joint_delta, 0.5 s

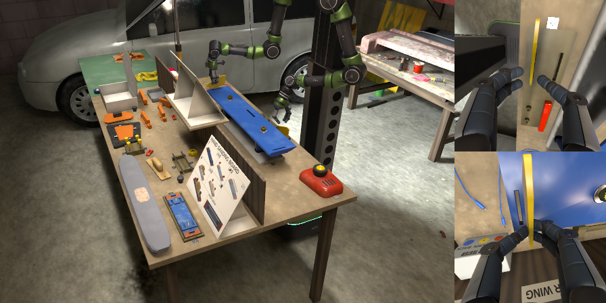R joints 19 2 98 -30 -88 -112, 457 -387 174, 0 14 -99, -1 99 14, 0, tips 0 -9 144, 12 8 146, -12 7 146. L joints -54 -31 108 -33 -60 -113, 228 88 73, -9 0 -100, 100 1 -9, 22, tips 0 20 145, 12 -19 146, -12 -19 146. Torso joints 837. Base. Camera 1310 1787 1154, -33 -77 -54, -91 40 -1

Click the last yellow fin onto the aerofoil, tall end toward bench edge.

R499500499498502502500t500526485i500477487m500474485 L502510466495524508501t500500500i500500500m500500500 B500500500
